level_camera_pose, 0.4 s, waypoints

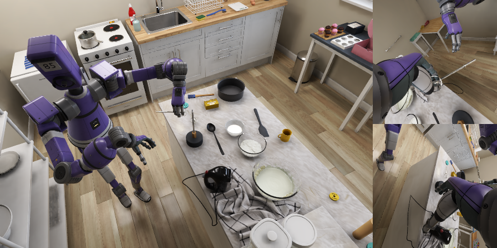R -258 924 660, 42 87 -26, 7 25 97, 96, tips 15 -12 123, 21 104 125, 4 106 125, -13 107 122. L -106 839 859, 0 100 0, 8 0 100, 14, tips 15 -31 124, 21 -56 125, 4 -64 124, -12 -57 121. Base. Camera 1209, -5 73 68, 100 7 0
R435731415542587474507525597096t500500500i500500500m500500500r500500500 L474710465500600500508500600014t500500500i500500500m500500500r500500500 B500500500

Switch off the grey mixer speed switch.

Ri500502500 L474710465500600500508500600000t502484495i499515494m500501500r500503499 B599454575
